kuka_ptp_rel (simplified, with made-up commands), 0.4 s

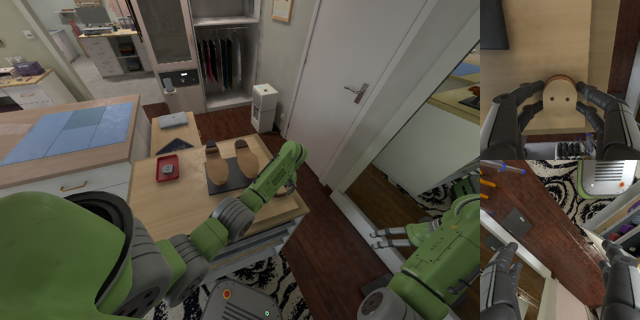R joints 33 -17 88 47 107 163 -16, 425 -421 105, 0 0 -100, 0 100 0, 126, tips 18 -74 147, 18 74 147, -18 74 147, -18 -74 147. L joints -24 17 53 36 131 132 -81, 560 -13 33, 0 0 -100, 56 -83 0, 48, tips 18 32 147, 18 -32 147, -18 -33 147, -18 33 147. Torso joints 698. Base. Head 20 47. Camera 109 25 690, 64 23 -73, 34 -94 0

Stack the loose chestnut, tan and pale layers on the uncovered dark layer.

L: PTP_REL {A1 0.02, A2 0.06, A3 0.47, A4 -0.25, A5 -0.33, A6 0.48, A7 -0.34}
L: GRIP(31.4)
L: SET_thumb({thumb_x 0.0, thumb_y -6.7, thumb_z -2.1})
L: SET_index({index_x 0.0, index_y 10.2, index_z -3.3})
L: SET_middle({middle_x 0.0, middle_y 10.1, middle_z -3.3})
L: SET_ring({ring_x 0.0, ring_y -8.8, ring_z -3.0})
